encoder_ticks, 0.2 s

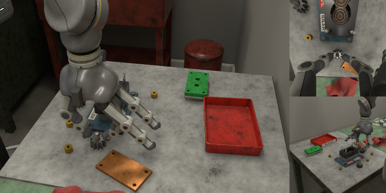R joints 16 34 4 119 -13 32 -22, 515 -98 45, 0 0 -100, 99 10 0, 24, tips 0 -25 176, 30 124 158, 0 22 179, -30 124 157. Torso joints 771. Base. Camera 780 -533 512, -26 75 -60, 95 31 -3
2229,2438,2097,3397,1898,2407,1800,24,0,-25,176,30,124,158,0,22,179,-30,124,157,771,0,0,2048

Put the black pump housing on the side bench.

2230,2425,2098,3399,1897,2420,1795,25,0,-26,176,30,124,158,0,23,178,-30,124,157,771,0,0,2048
